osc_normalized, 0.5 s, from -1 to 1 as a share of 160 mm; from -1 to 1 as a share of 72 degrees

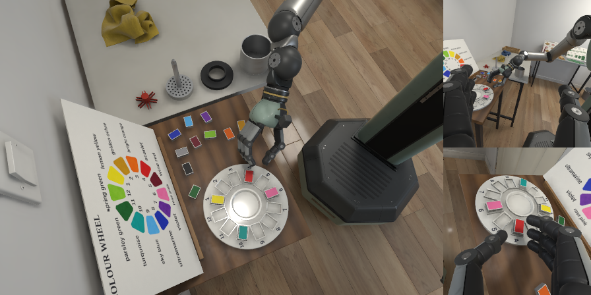R 550 -289 66, 71 37 -60, 65 -66 38, 30, tips 0 -24 145, 23 23 147, 0 23 147, -23 23 147. L 515 87 327, -24 -97 -7, -97 23 10, 126, tips 0 76 145, 23 -74 147, 0 -74 147, -23 -74 147. Camera 788 -184 748, -27 -26 -93, -69 72 0

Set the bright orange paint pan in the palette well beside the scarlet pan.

[-0.038, -0.268, 0.025, 0.000, -0.004, -0.284, 0.47, 0.000, 0.000, 0.000, 0.000, 0.000, 0.000, 0.000, 0.000, 0.000, 0.000, 0.000, 0.000, 0.000, 0.000, 0.000, 0.000, 0.000, 0.000, -1.00, 0.000, 0.000, 0.000, 0.000, 0.000, 0.000, 0.000, 0.000, 0.000, 0.000, 0.000, 0.000]
